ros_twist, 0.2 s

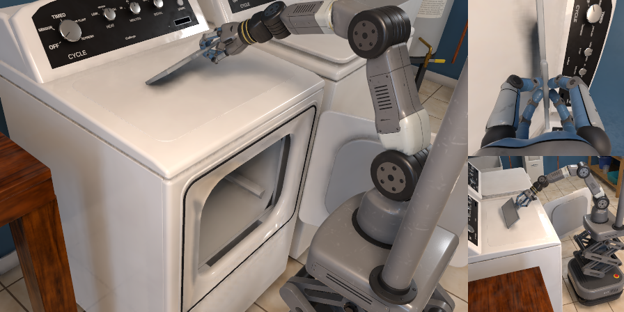R 612 -50 1024, 83 15 -53, 49 -63 60, 14, tips 0 -14 120, 12 0 119, 0 13 120, -14 0 120. Camera -140 816 1486, 48 -66 -57, -77 -63 8

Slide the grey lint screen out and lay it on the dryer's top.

twist: {linear: {x: -0.024, y: -0.008, z: -0.108}, angular: {x: 0.00, y: 0.00, z: 0.00}}
gripper: {position: 0.000}
thumb: {thumb_x: 0.000, thumb_y: 0.000, thumb_z: 0.000}
index: {index_x: 0.000, index_y: 0.000, index_z: 0.000}
middle: {middle_x: 0.000, middle_y: 0.000, middle_z: 0.000}
ring: {ring_x: 0.000, ring_y: 0.000, ring_z: 0.000}
